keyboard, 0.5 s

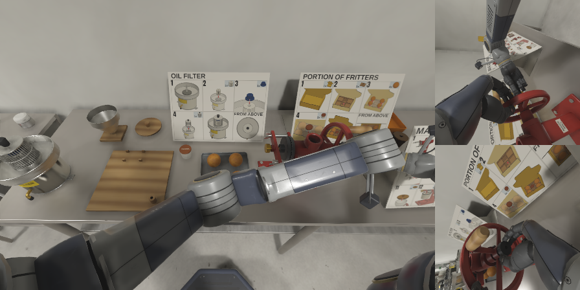R 425 487 389, -99 8 13, 15 57 81, 26, tips 14 26 124, 24 67 125, 6 66 125, -10 40 64, -21 39 58. L 390 422 330, 1 73 68, -100 0 1, 12, tips 16 -33 124, 24 -60 125, 8 -60 124, -10 -43 56, -22 -42 51. Base. Head 0 50. Camera 1477, 0 77 64, 100 0 0

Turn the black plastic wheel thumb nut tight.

R> k1 z9 thumb -2 -27 7 index 1 13 3 middle 0 11 4 ring 0 0 2 little 0 0 2 L> x12
